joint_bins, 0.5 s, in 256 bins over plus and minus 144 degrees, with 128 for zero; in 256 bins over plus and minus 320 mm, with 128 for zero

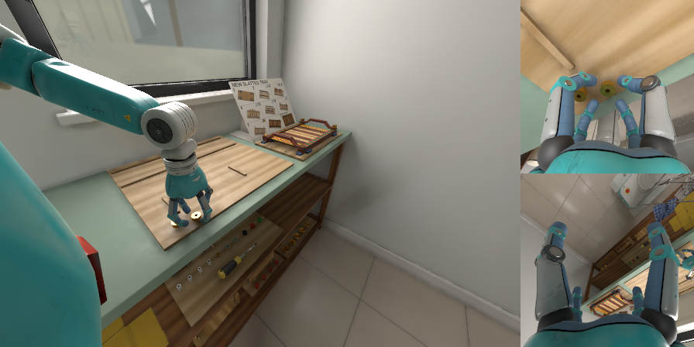R joints 93 30 -51 85 94 -113 -14, 444 -61 395, 0 0 -100, 0 100 0, 126, tips 0 -73 123, 72 0 123, 0 72 123, -72 0 123. L joints 16 78 -51 128 -122 70 64, 263 378 29, -1 0 -100, 99 17 -1, 42, tips 0 28 123, 28 0 123, 0 -28 123, -28 0 123. Torso joints 535. Base. Head 42 32. Camera 143 60 331, 63 57 -53, 67 -74 0

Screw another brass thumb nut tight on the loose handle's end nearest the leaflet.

128 128 128 128 128 128 128 255 128 128 128 128 128 128 128 128 128 128 128 128 128 127 128 127 127 128 128 86 128 128 128 128 128 128 128 128 128 128 128 128 128 128 128 128 128 128
